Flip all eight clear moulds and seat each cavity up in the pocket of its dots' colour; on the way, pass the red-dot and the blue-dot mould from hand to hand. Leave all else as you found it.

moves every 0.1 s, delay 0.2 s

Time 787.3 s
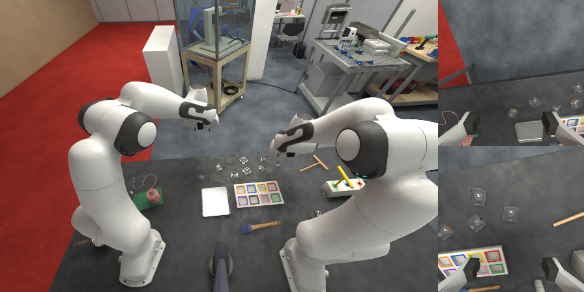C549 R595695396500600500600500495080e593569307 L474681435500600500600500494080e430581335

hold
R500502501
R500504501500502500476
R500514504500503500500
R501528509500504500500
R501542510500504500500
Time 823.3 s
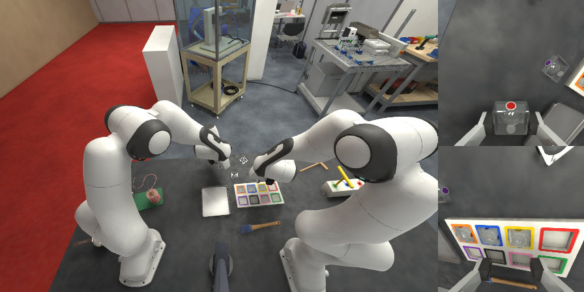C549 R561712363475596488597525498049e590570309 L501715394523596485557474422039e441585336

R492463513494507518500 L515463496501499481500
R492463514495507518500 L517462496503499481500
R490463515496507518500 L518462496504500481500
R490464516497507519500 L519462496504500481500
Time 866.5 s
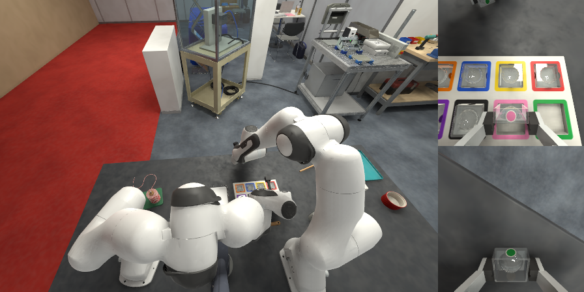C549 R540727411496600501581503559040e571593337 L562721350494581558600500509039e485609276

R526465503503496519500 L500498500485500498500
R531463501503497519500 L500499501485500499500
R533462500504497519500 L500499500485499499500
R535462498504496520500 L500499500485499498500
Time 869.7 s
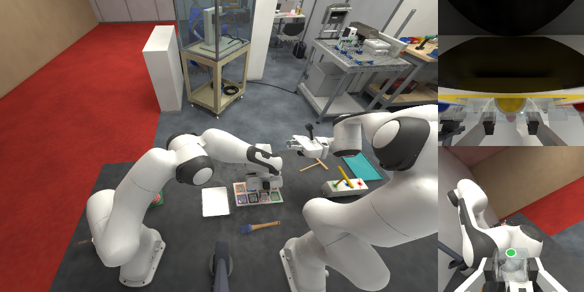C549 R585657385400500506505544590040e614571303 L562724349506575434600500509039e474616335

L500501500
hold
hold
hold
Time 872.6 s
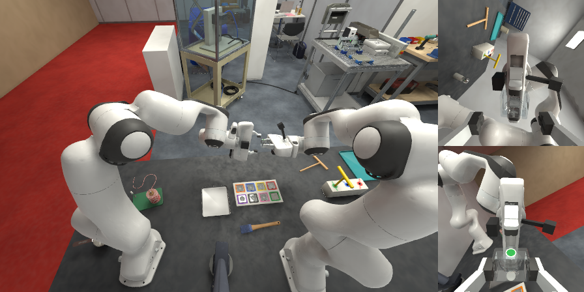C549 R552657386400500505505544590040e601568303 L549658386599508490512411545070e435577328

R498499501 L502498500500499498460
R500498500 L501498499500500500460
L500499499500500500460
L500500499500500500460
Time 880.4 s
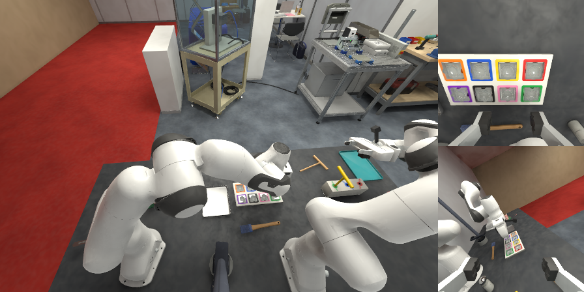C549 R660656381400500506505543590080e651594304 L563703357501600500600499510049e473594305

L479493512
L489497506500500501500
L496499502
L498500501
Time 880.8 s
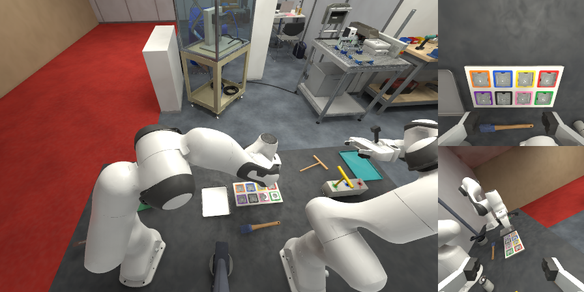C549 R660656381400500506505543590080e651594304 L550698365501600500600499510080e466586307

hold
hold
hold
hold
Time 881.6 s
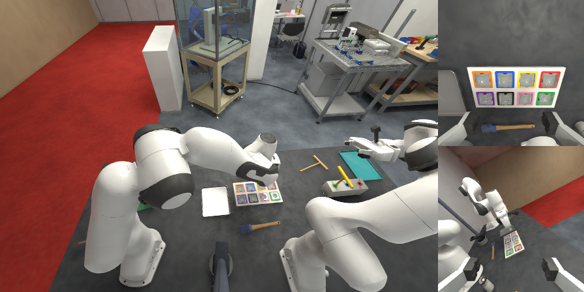C549 R660656381400500506505543590080e651594304 L549697365500600500600500510080e465586307

hold
hold
hold
hold
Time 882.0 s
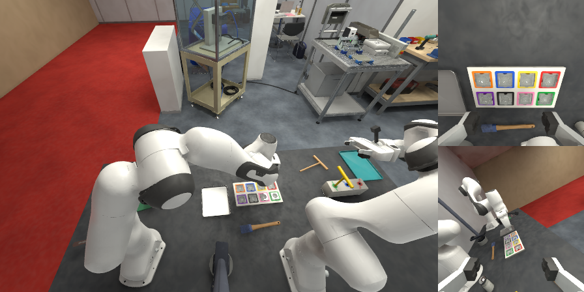C549 R660656381400500506505543590080e651594304 L549697365500600500600500510080e465586307

done
